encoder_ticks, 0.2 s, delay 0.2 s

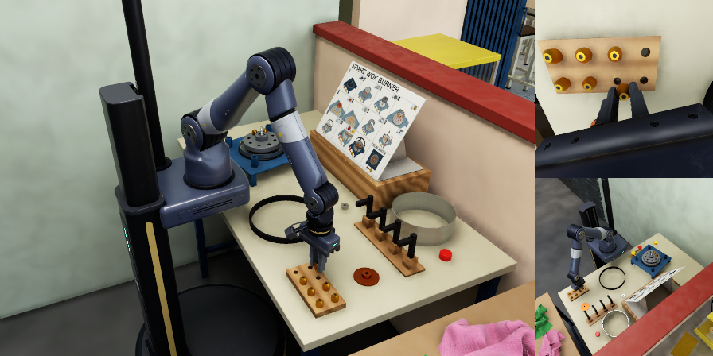R joints 71 54 92 0 34 -81, 204 -417 57, 0 0 -100, -19 98 0, 19. Torso joints 583. Base. Camera -369 -1248 965, 39 76 -53, 88 -47 -2
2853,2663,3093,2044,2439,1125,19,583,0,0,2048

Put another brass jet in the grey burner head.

2754,2565,3246,2044,2384,1223,0,583,0,0,2048
